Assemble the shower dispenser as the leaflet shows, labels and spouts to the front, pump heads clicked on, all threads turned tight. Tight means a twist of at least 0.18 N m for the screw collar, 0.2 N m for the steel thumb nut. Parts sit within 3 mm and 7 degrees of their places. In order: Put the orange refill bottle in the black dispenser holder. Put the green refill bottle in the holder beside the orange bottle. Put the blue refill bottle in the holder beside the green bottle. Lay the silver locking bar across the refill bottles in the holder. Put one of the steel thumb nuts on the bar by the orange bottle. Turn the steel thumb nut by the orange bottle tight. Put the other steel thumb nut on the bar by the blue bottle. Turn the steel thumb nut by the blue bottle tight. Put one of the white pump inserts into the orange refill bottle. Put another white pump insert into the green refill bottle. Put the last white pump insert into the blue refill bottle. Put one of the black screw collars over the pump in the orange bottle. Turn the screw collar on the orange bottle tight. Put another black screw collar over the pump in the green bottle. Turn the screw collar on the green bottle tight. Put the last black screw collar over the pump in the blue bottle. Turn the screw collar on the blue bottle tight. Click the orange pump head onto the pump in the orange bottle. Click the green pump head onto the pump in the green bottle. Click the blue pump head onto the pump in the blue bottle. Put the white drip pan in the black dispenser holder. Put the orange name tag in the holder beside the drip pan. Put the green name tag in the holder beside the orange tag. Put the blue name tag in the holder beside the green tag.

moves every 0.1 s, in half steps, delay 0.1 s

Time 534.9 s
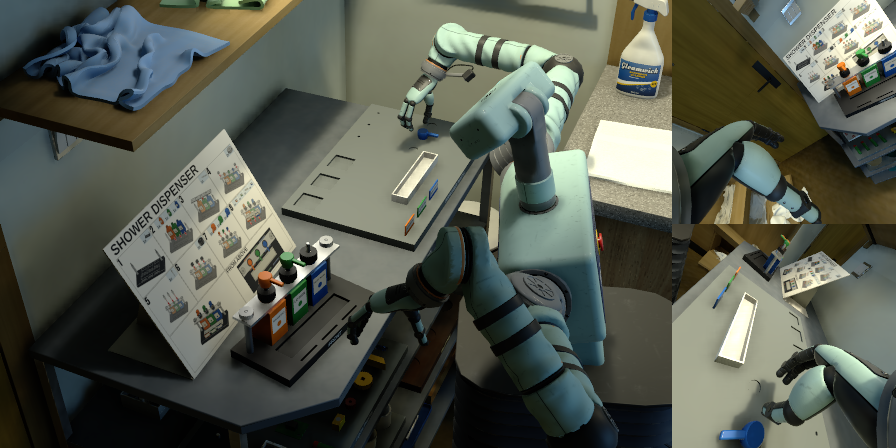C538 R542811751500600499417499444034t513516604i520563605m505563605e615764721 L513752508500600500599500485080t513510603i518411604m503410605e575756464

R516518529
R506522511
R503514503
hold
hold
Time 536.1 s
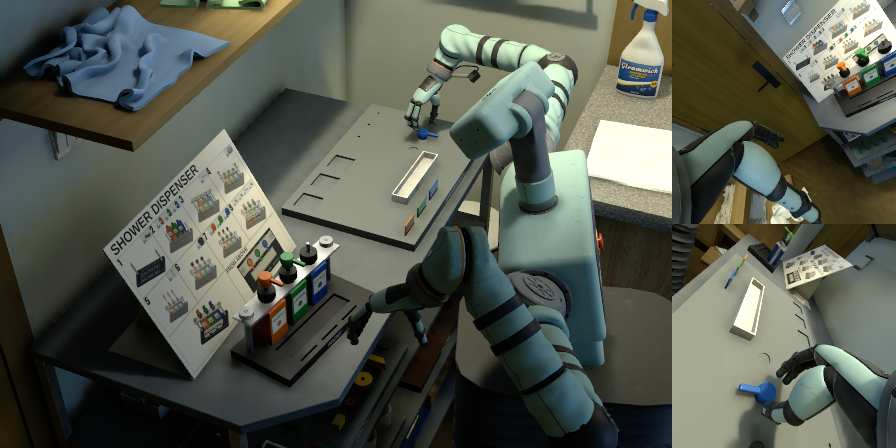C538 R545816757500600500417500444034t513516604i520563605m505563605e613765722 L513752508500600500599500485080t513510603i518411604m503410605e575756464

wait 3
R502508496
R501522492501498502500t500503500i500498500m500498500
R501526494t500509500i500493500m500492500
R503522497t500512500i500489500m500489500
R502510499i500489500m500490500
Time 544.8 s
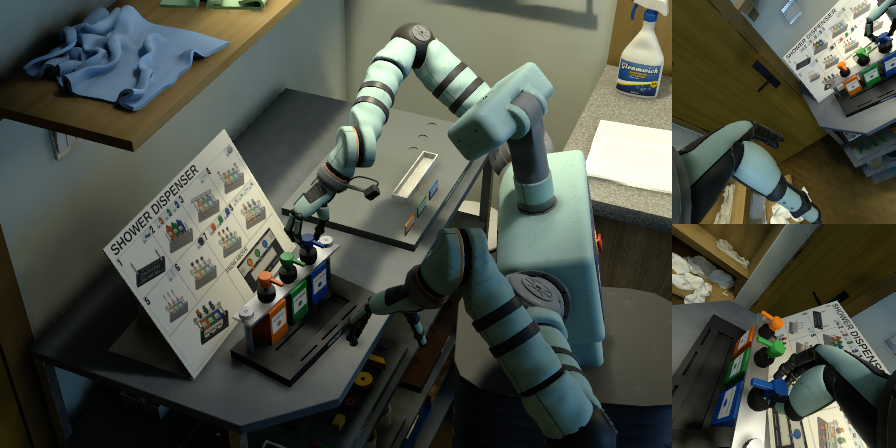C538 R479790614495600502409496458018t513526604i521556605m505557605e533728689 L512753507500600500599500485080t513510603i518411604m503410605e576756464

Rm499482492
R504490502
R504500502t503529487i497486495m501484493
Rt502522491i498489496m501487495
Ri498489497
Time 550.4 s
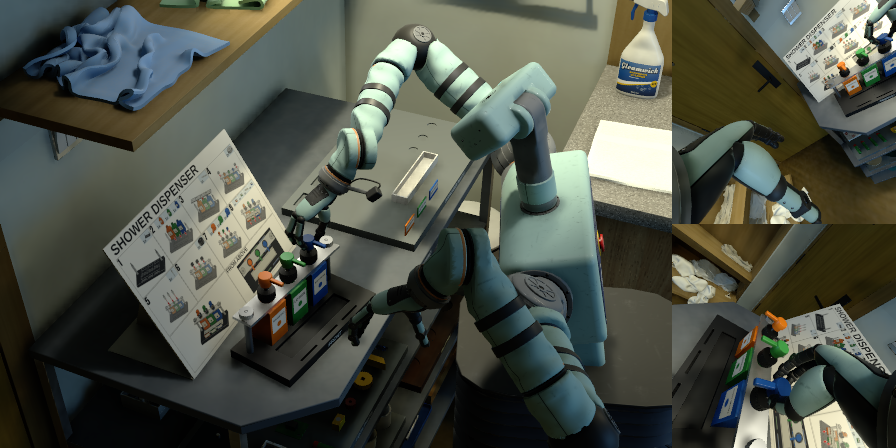C538 R480791614494600501411495455017t512526603i521555605m505557605e532730690 L513752507500600500599500485080t513510603i518411604m503410605e575756464

R503508503
R503498503
R501496502
R501492502
R504490502
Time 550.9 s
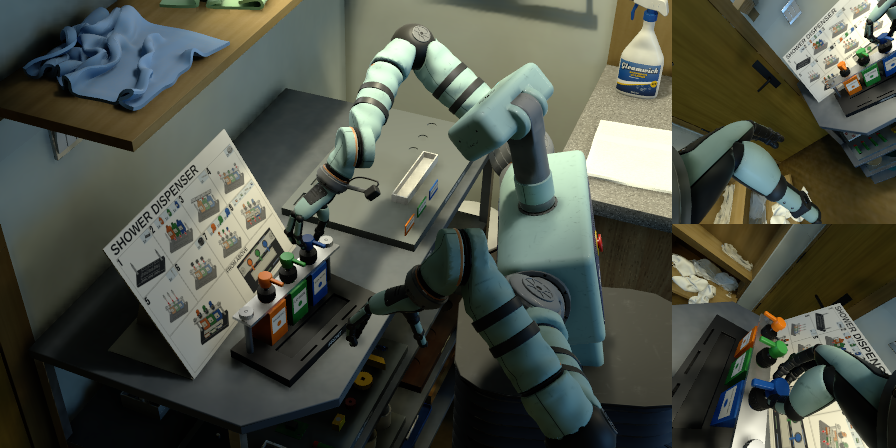C538 R479791614495600502411496455018t512526604i522555605m505558605e533729690 L512753507500600500599500485080t513510603i518411604m503410605e575756464

R504490502t503525489i496488496m499485494
R504490502
Rt504528487i497486495m500484493
Rt504531484i497484494m500482492
hold
Rt504531485
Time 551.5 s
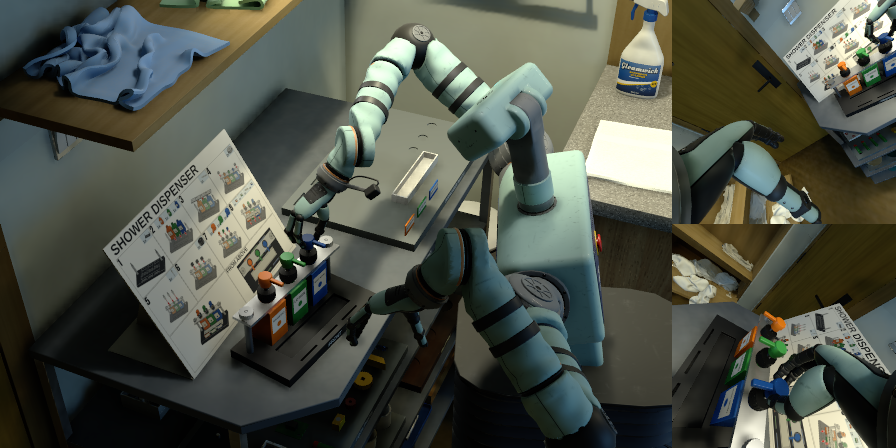C538 R480790614495600502411497455018t512526604i521556605m505557605e533729690 L513753507500600500599500485080t513510603i518411604m503410605e576756464

hold
hold
R503496503
R503498503t503524490i498488496m500486495
Rt501509498i499496499m500495499
Rt500499500i500501500m500501500
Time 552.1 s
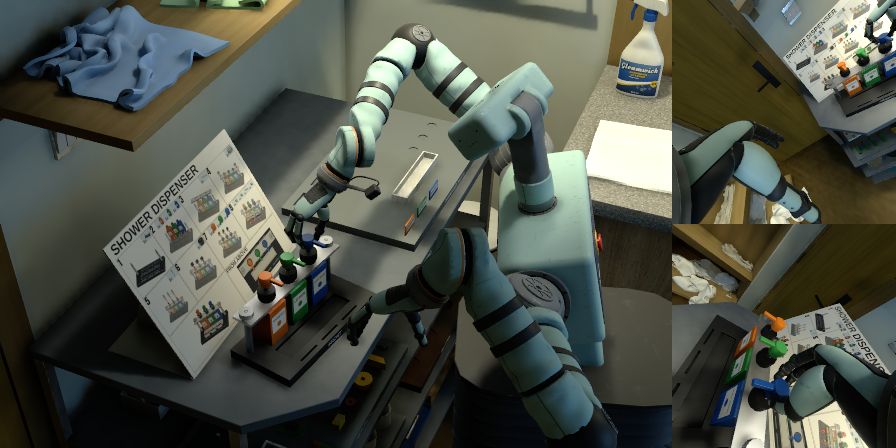C538 R480790614495600502411496455019t512525604i520556605m504558605e533729690 L513752507500600500599500485080t513510603i518411604m503410605e576756464

R503498500t500499500i500501500m500501500
Rt500499500i500502500m500502500
Rt500499500i500502500m500502500
Rt500497500i500504500m500504500
hold
Rt500496500i500501500m501501500
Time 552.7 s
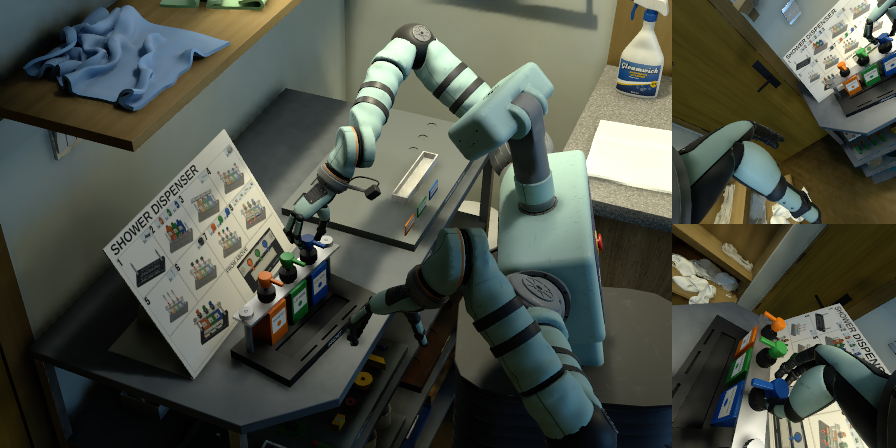C538 R480791614495600502411496455029t512521604i520561605m504563606e533729690 L513753507500600500599500485080t513510603i518411604m503410605e576756464

Rm501498500
Rt501498500
Rm501499500
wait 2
R503480503
R503464503
R503462500
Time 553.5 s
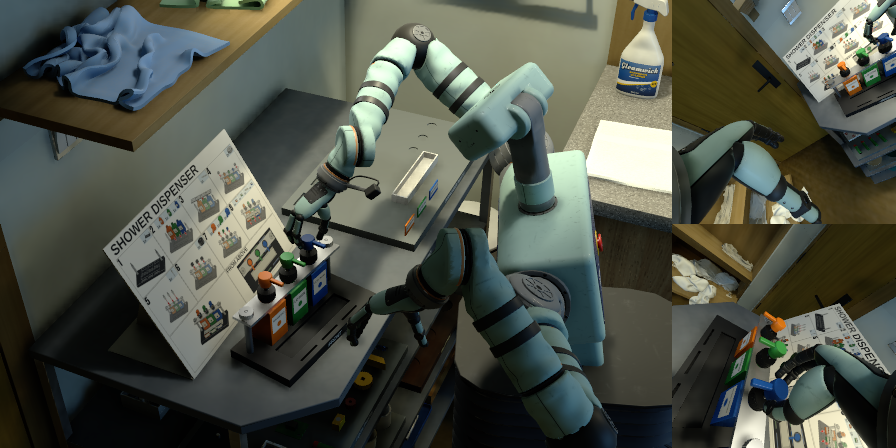C538 R480788614495600502411496455030t513519604i520561605m505561606e534728690 L513753507500600500599500485080t513510603i518411604m503410605e576756464

R503466500
R501476502
hold
hold
hold
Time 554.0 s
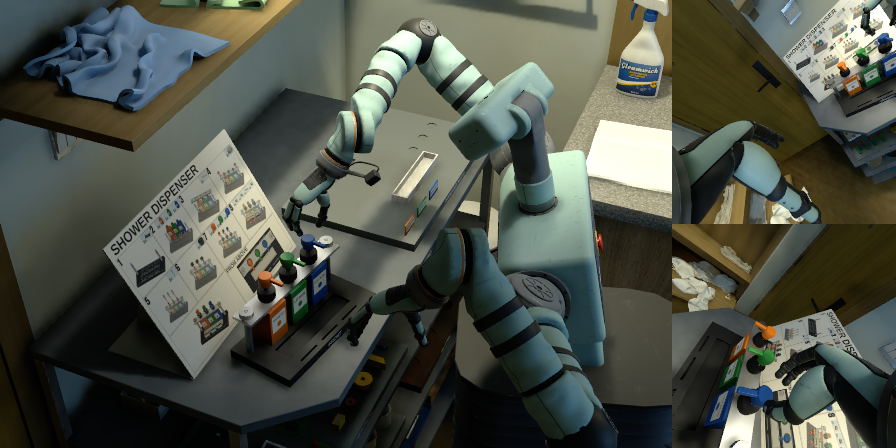C538 R479783614495600502411496455030t513519604i520561605m505561606e535726690 L513753507500600500599500485080t513510603i518411604m503410605e576756464

R504498502 B498503498
B491511493
B483523485
B475534478
B470542474
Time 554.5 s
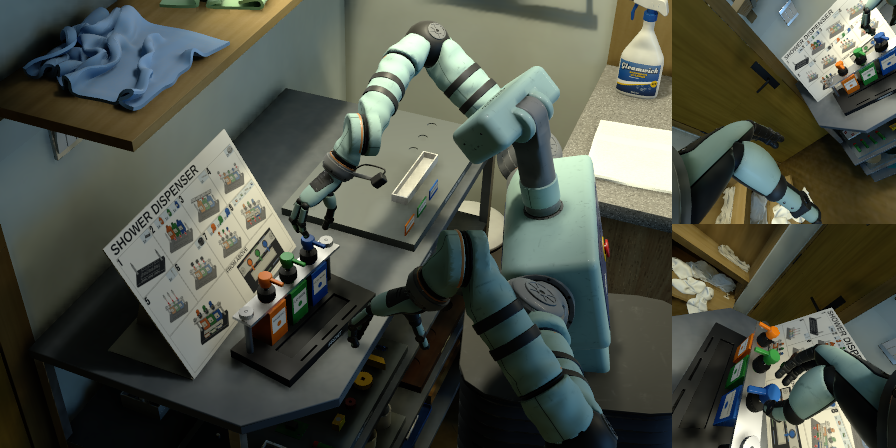C538 R486783610495600501409496459030t513519604i520561605m505561606e545726682 L514752502500600499598500481080t513510603i518411604m503410605e576756455

B467545472
B468544472
B471540474
B477532480
B485521487
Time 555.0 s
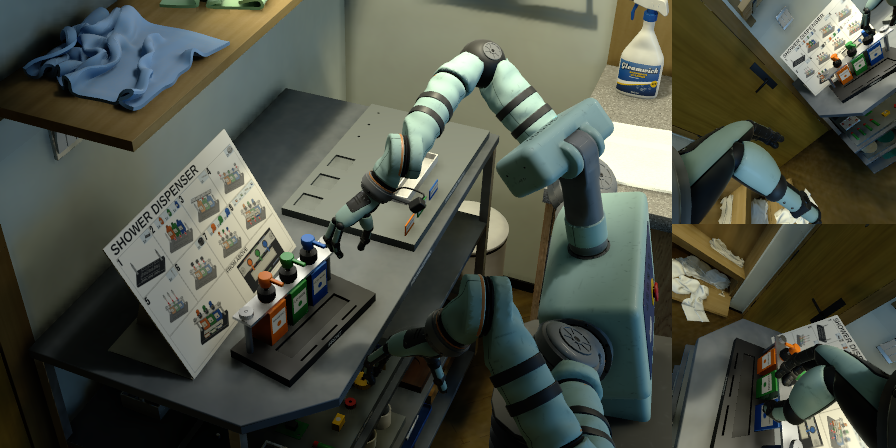C538 R501782594495600503406496467030t513519604i520561605m505561606e566726663 L519753484500600500596500472080t513510603i518411604m503410605e574756433

hold
hold
hold
hold
hold
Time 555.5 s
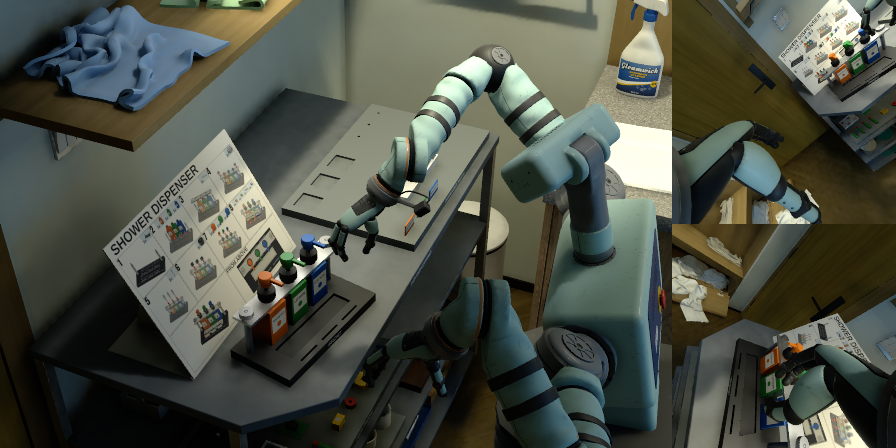C538 R501783595496600502405496469030t513519604i520561605m505561606e568726661 L518752485500600500596499471080t513510603i518411604m503410605e574756431

hold
hold
hold
hold
hold
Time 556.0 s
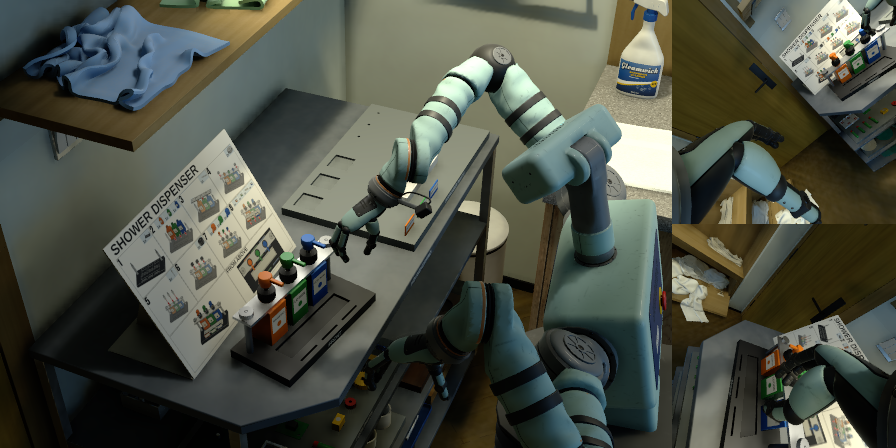C538 R501783594495600502405496468030t513519604i520561605m505561606e568726661 L518753484500600500596500471080t513510603i518411604m503410605e574756431

R510502519500504500500t500502501i500497500m500497500
R519506541500508500500t500504501i500494500m500494500
R526512567500514500500t500504500
R531518585499518499500t500504499i499497499m500497499
R535520593499518499500t501512497i499494499m500494498
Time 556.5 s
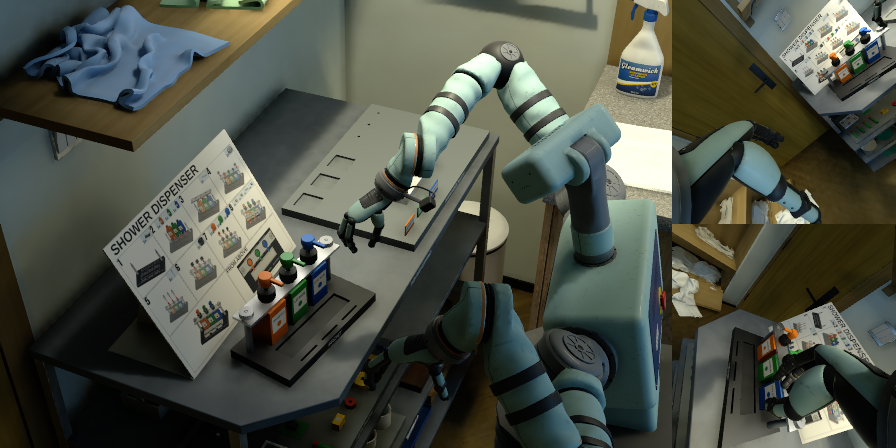C538 R506786607496600502403496478020t513523604i520555605m505555605e576729670 L518753484500600500596500471080t513510603i518411604m503410605e574756431

R536520594500520497500t500502500i500499500m500498500
R536520594500520497500t500505499i500497500m500497499
R535520596501520499500t499496501i500502500m500502500
R535520596501520499500m500502501
R535520596500520497500
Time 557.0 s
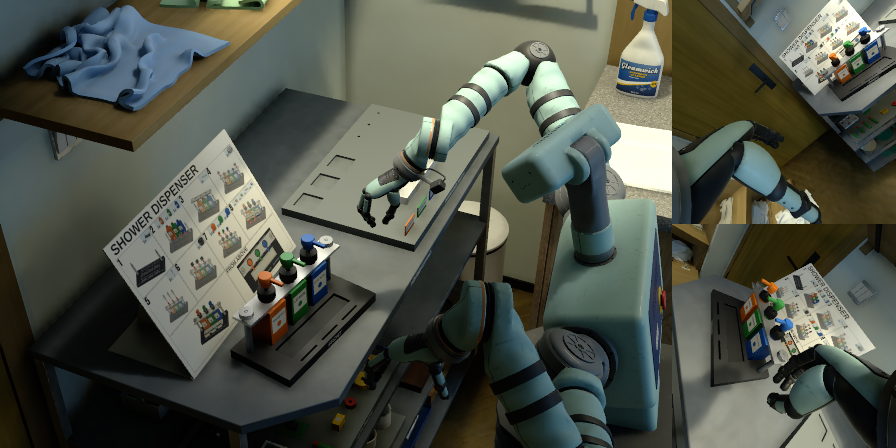C538 R515792634497600502400497496015t513526604i520553605m505554605e595737683 L519753484500600500596500471080t513510603i518411604m503410605e574756431

R535520596499520499500
R536520594500522500500
R536522594501522499500
R536520594500520497500
R536520594499520499500
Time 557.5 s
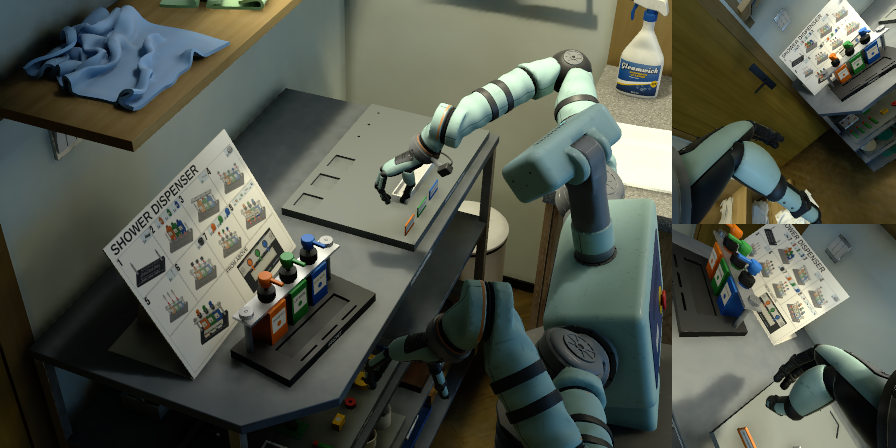C538 R524799660499600501401499516017t513525604i520554605m505555606e615746688 L519752484500600500596500471080t513510603i518411604m503410605e574756431

R535520596500520500500
R535520596501520499500
R535520593501520499500
R535520593500520500500
R535520593499520499500
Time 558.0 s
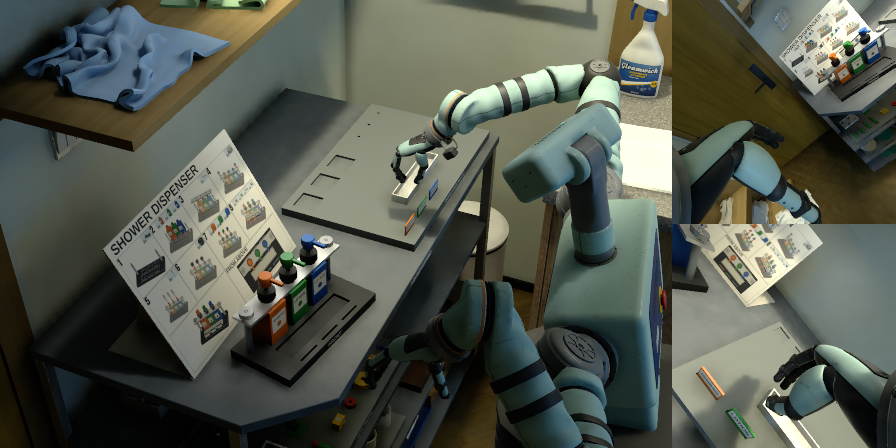C538 R532805684499600500405499532017t513525604i520554605m505555606e627750687 L519752484500600500596500471080t513510603i518411604m503410605e574756431

R534520590499518499500e524514497
R533520586501512499500
R526516567503506500500
R519514547
R510518525
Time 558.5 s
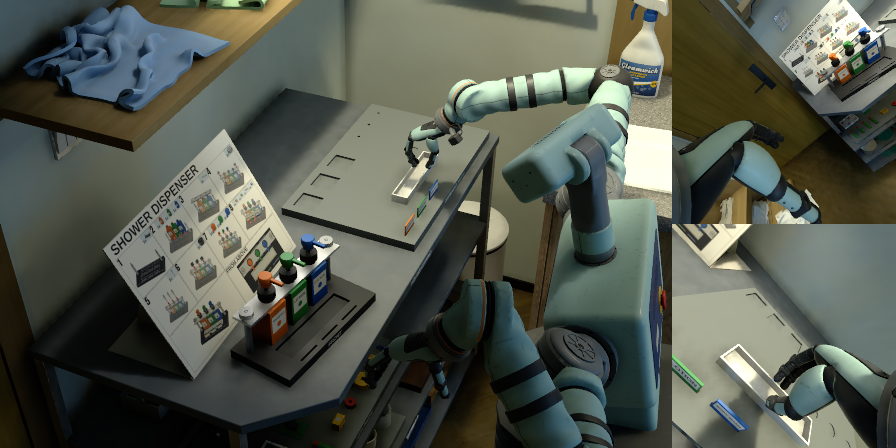C538 R540811706500600500410500543017t513525604i520554605m505555606e633753686 L519752484500600500596500471080t513510603i518411604m503410605e574756431

R505522507
R503514500
R501502499
hold
hold
hold
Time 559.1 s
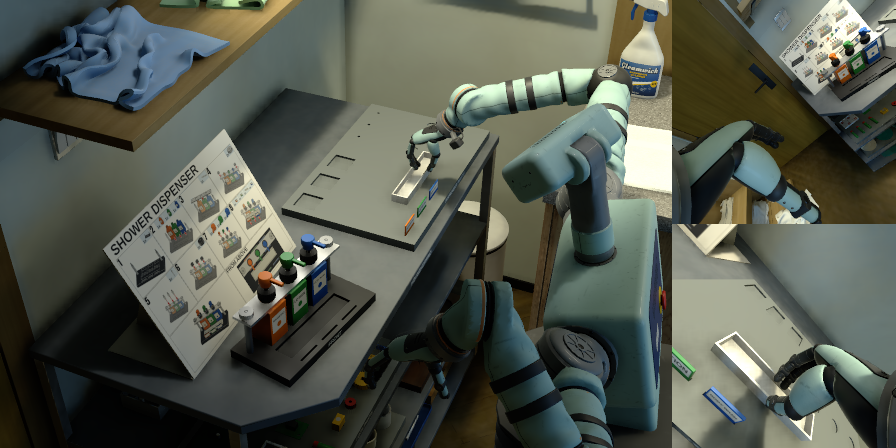C538 R541815709500600500410500543017t513525604i520554605m505555606e633753686 L519752484500600500596500471080t513510603i518411604m503410605e574756431

hold
R501496496
hold
R500496497
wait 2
R503512500500502500500
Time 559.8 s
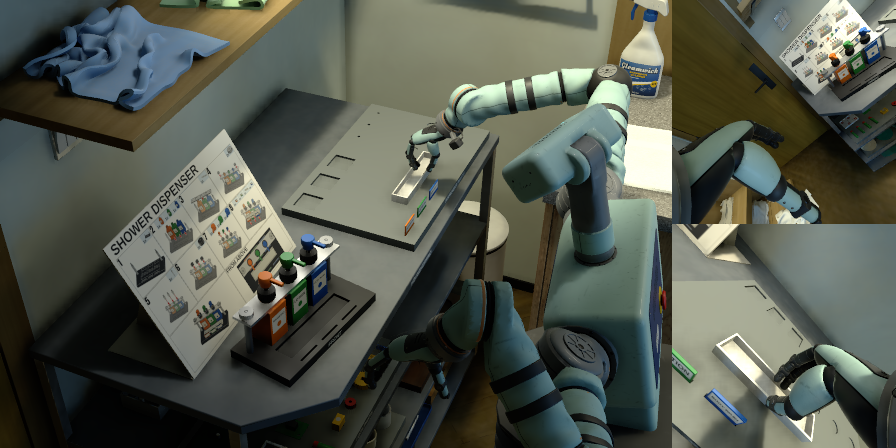C538 R541815708500600500410500543017t513525604i520554605m505555606e633753687 L519752484500600500596500471080t513510603i518411604m503410605e574756431

R503524500t500502500i500499500m500496499
R501526499t500505500i500497500m500494499
R501522499499500501500
R503512500t500504500i500497500m500495500
Rt500504500i500496500m500496500
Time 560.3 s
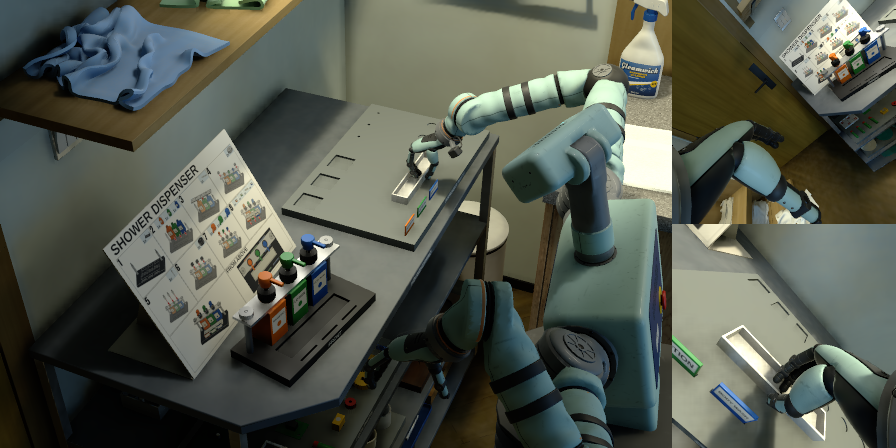C538 R541821708500600499410500544009t513529604i520552605m505549605e631753687 L518752484500600500596500471080t513510603i518411604m503410605e574756431

Rt500504500m500496500
Rt500504500i500496500m500495500
Rt500504500i500496500
R501494499t500499500i500496500m500501500
R501482499i500496500
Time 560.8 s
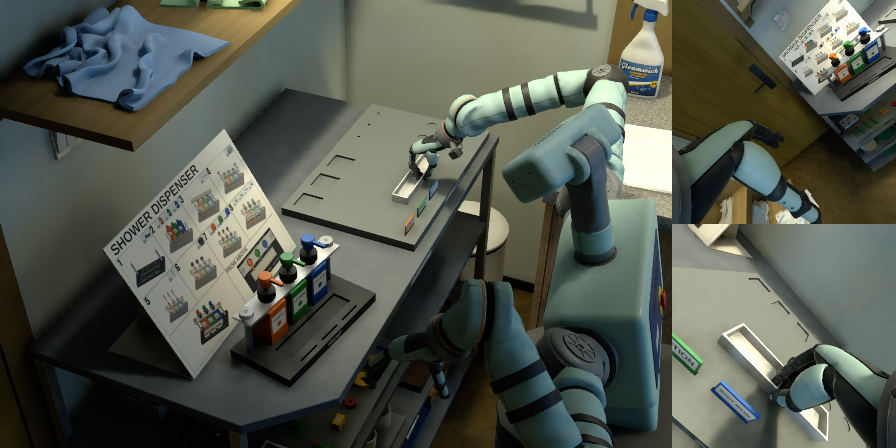C538 R541821708500600500410500544001t513532605i520546605m505545606e631753687 L519752484500600500596500471080t513510603i518411604m503410605e574756431

R501468496t500503499i500498500m500498499
R499460483t502517494i499495497m499491496
R494458468500502500500t504529487i497490495m499485493
R487464445t505535480i496485492m498482490
R482470424500502500500t505533481i496484492
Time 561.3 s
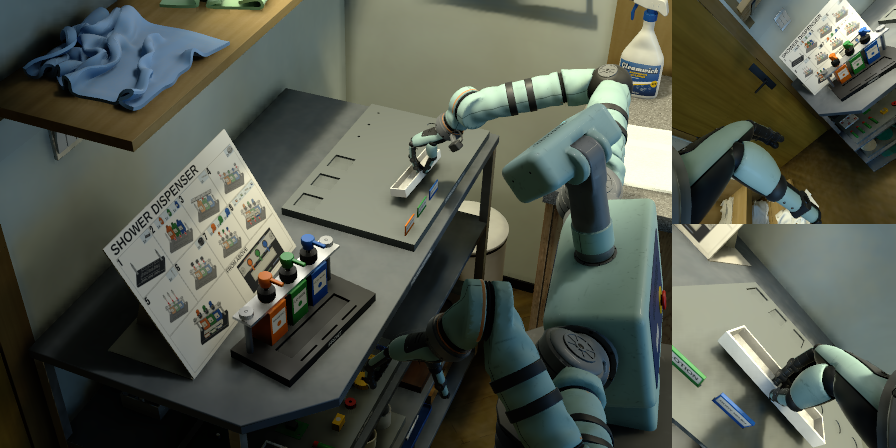C538 R540813703499600500411500545000t513535604i519545605m504544605e633752686 L519752484500600500596500471080t513510603i518411604m503410605e574756431

R478478413500504500500t504532481m499483489
R477484409500504500500
R477490406500504500500
R475494405
R472496408499502499500e431480505
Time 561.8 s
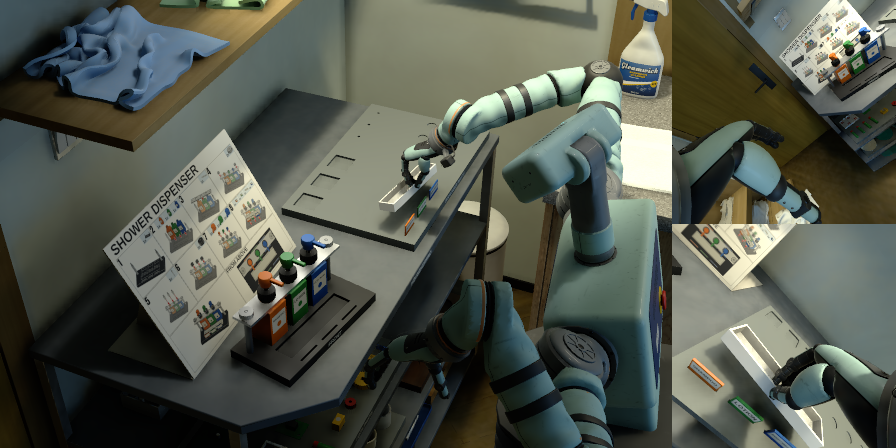C538 R533809679500600500412499548000t514535604i521545605m506544606e623750688 L519752484500600500596500471080t513510603i518411604m503410605e574756431

R471496409497504500500e422472500
R470496408499504501500
R470498408500504500500
R468496410
R466496410499502501500
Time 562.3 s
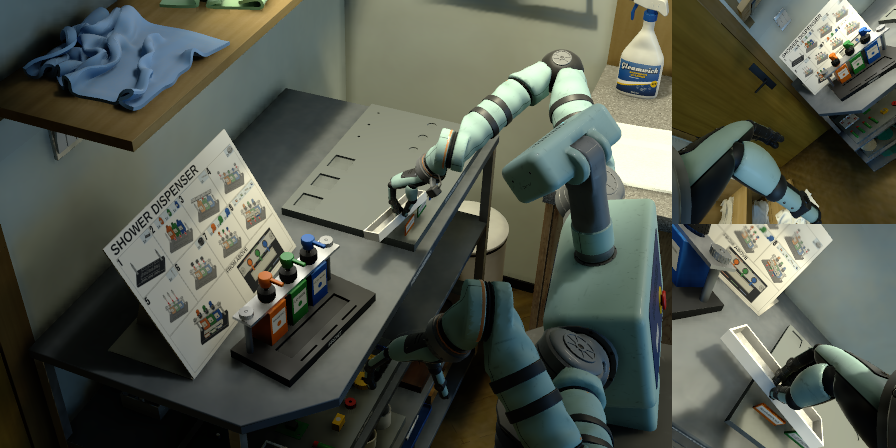C538 R526809656500600500414500551000t514535604i521545605m506544606e604743687 L519752484500600500596500471080t513510603i518411604m503410605e574756431

R465498410499504501500
R464498411
R463498413500502500500e402472439
R461498414499504501500
R460498413499504501500
